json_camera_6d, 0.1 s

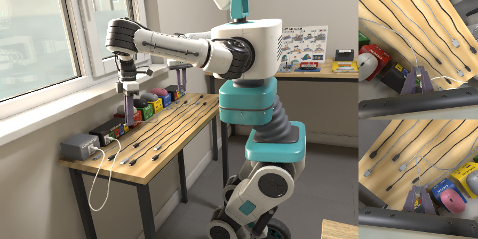R 14 -162 1523, 6 89 46, -97 16 -19, 15. L -199 8 1142, -2 95 31, 44 29 -85, 15. Base. Camera 471, -9 -93 -36
{"right": {"position": [0.014, -0.162, 1.523], "rotation": [0.243, 0.436, -0.867, -0.968, 0.164, -0.189], "gripper": 0.015}, "left": {"position": [-0.199, 0.008, 1.142], "rotation": [0.899, -0.115, 0.423, 0.438, 0.285, -0.853], "gripper": 0.015}, "base": [0.000, 0.000, 0.000]}

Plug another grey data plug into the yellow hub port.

{"right": {"position": [0.000, -0.151, 1.495], "rotation": [0.389, 0.404, -0.828, -0.921, 0.206, -0.332], "gripper": 0.000}, "left": {"position": [-0.194, 0.000, 1.148], "rotation": [0.956, -0.068, 0.285, 0.292, 0.318, -0.902], "gripper": 0.000}, "base": [0.000, 0.000, 0.000]}
